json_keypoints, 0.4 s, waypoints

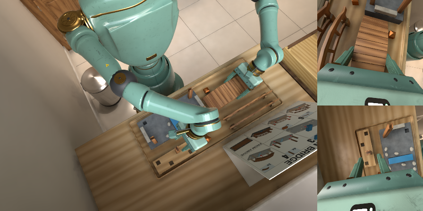R 619 -83 158, 1 -41 -91, -100 -5 1, 40. L 497 258 50, 3 -59 -81, -100 -5 0, 86. Base. Camera 715 -136 923, -34 6 -94, 45 89 -11
{"right": {"points": [617.5, -33.9, 267.6, 649.2, -81.5, 157.8, 588.8, -84.4, 158.4]}, "left": {"points": [492.4, 329.1, 147.2, 443.5, 255.6, 50.1, 549.6, 261.2, 50.5]}, "base": [0.0, 0.0, 0.000]}

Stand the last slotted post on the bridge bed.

{"right": {"points": [620.4, -35.7, 253.7, 653.4, -83.8, 144.6, 593.1, -87.3, 144.6]}, "left": {"points": [492.3, 328.9, 147.0, 448.8, 255.9, 49.7, 544.7, 261.0, 50.4]}}
